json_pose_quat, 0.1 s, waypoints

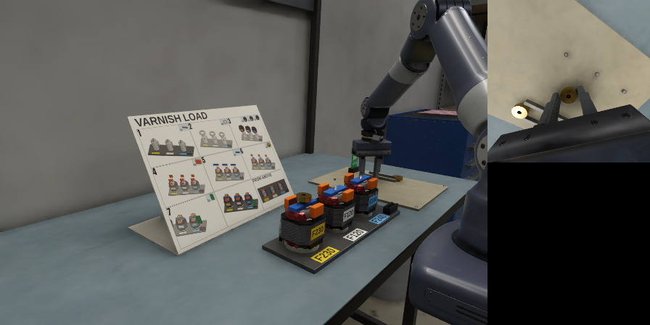R 466 -328 20, -1 0 -100, 67 75 0, 36. Base. Camera 8 691 331, 70 -67 -25, -70 -72 0
{"arm": {"position": [0.466, -0.328, 0.020], "rotation": [0.003, -0.357, -0.934, 0.001], "gripper": 0.036}, "base": [0.000, 0.000, 0.000]}

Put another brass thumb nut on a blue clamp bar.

{"arm": {"position": [0.466, -0.328, 0.021], "rotation": [0.005, -0.358, -0.934, -0.002], "gripper": 0.020}}
